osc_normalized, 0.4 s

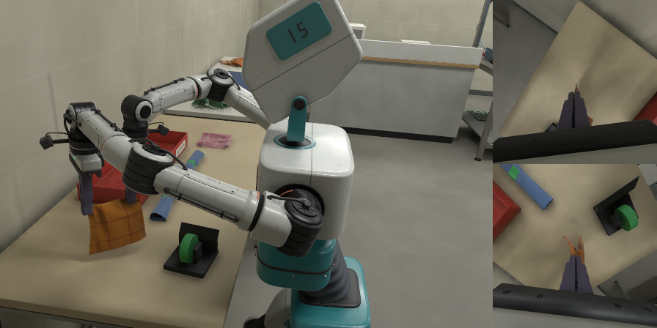R 508 -19 180, 10 8 -99, -65 76 -1, 2. L 595 63 180, 6 4 -100, 67 -74 0, 2. Base. Camera 65 945 770, 11 -90 -42, -99 -15 5

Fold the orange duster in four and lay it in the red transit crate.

[-0.029, -0.068, 0.180, -0.020, -0.018, 0.332, 1.00, -0.131, 0.010, 0.177, -0.023, -0.024, 0.295, 1.00, 0.000, 0.000, 0.000]
